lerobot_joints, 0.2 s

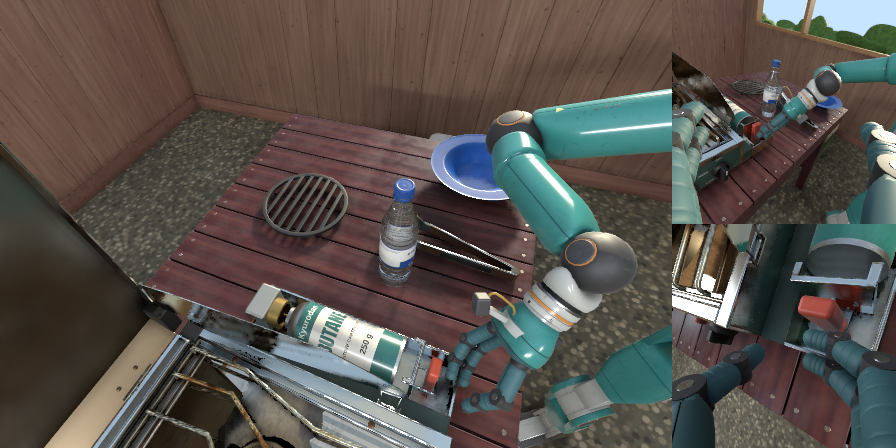R joints 53 54 -50 128 -149 77 13, 489 -125 95, 66 20 -73, -26 -84 -47, 32, tips 0 -25 145, 12 24 147, -12 24 147. L joints 48 42 -2 92 -59 82 -133, 475 128 311, -4 -99 -14, -99 2 15, 126, tips 0 75 145, 12 -74 147, -12 -74 147. Torso joints 476. Camera 671 -32 624, -14 -63 -76, -96 28 -6
{"right_j1.pos": 53.0, "right_j2.pos": 54.1, "right_j3.pos": -49.7, "right_j4.pos": 128.1, "right_j5.pos": -148.5, "right_j6.pos": 77.4, "right_j7.pos": 13.2, "right_grip.pos": 25, "right_thumb_x.pos": 0.0, "right_thumb_y.pos": -24.9, "right_thumb_z.pos": 145.4, "right_index_x.pos": 11.5, "right_index_y.pos": 24.0, "right_index_z.pos": 146.7, "right_middle_x.pos": -11.5, "right_middle_y.pos": 23.6, "right_middle_z.pos": 146.8, "left_j1.pos": 47.9, "left_j2.pos": 42.1, "left_j3.pos": -1.6, "left_j4.pos": 92.4, "left_j5.pos": -58.5, "left_j6.pos": 81.7, "left_j7.pos": -133.1, "left_grip.pos": 100, "left_thumb_x.pos": 0.0, "left_thumb_y.pos": 75.2, "left_thumb_z.pos": 145.4, "left_index_x.pos": 11.5, "left_index_y.pos": -74.1, "left_index_z.pos": 146.5, "left_middle_x.pos": -11.5, "left_middle_y.pos": -74.1, "left_middle_z.pos": 146.5, "t1.pos": 475.6}

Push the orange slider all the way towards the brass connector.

{"right_j1.pos": 52.9, "right_j2.pos": 54.5, "right_j3.pos": -49.4, "right_j4.pos": 127.6, "right_j5.pos": -148.1, "right_j6.pos": 76.7, "right_j7.pos": 12.7, "right_grip.pos": 25, "right_thumb_x.pos": 0.0, "right_thumb_y.pos": -25.2, "right_thumb_z.pos": 145.5, "right_index_x.pos": 11.5, "right_index_y.pos": 23.8, "right_index_z.pos": 146.1, "right_middle_x.pos": -11.5, "right_middle_y.pos": 23.3, "right_middle_z.pos": 146.4, "left_j1.pos": 47.9, "left_j2.pos": 42.1, "left_j3.pos": -1.6, "left_j4.pos": 92.4, "left_j5.pos": -58.5, "left_j6.pos": 81.7, "left_j7.pos": -133.1, "left_grip.pos": 100, "left_thumb_x.pos": 0.0, "left_thumb_y.pos": 75.2, "left_thumb_z.pos": 145.4, "left_index_x.pos": 11.5, "left_index_y.pos": -74.1, "left_index_z.pos": 146.5, "left_middle_x.pos": -11.5, "left_middle_y.pos": -74.1, "left_middle_z.pos": 146.5, "t1.pos": 475.6}
